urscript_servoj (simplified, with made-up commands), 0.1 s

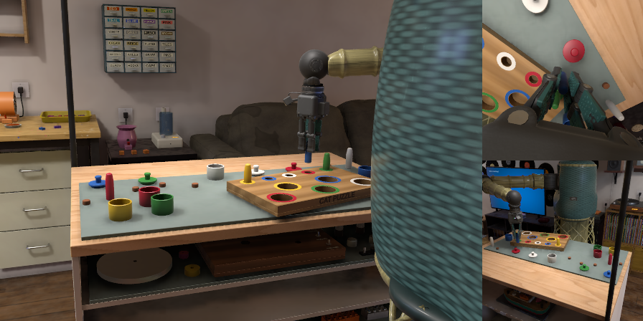R joints 93 61 83 112 89 85 -146, 683 -315 104, 1 0 -100, 28 -96 0, 16. Torso joints 618. Camera -240 676 380, 76 -61 -24, -62 -78 2
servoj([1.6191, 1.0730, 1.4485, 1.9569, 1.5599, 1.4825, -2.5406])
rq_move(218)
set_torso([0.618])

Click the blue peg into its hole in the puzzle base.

servoj([1.6463, 1.0222, 1.4492, 1.9876, 1.5834, 1.5013, -2.4624])
rq_move(238)
